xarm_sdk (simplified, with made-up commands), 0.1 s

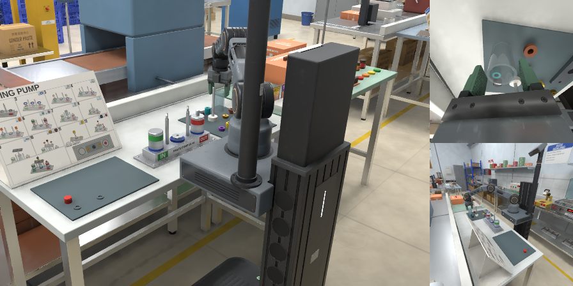R 530 -393 87, 1 0 -100, -95 -31 -1, 63. Base. Camera -704 1057 730, 59 -69 -43, -75 -66 4
arm.set_servo_cartesian([530.2, -392.8, 87.3, -179.7, -0.2, -72.2])
arm.set_gripper_position(567)
base.move(0.0, 0.0, 0.0)

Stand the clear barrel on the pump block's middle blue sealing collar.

arm.set_servo_cartesian([530.2, -392.8, 79.2, -179.6, -0.2, -72.2])
